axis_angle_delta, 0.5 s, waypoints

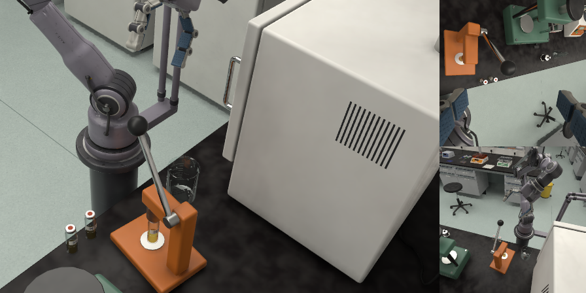R 171 -66 434, 20 -59 -78, -12 -81 58, 106. Camera 646 -605 911, -38 63 -67, 78 61 13

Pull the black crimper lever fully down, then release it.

done
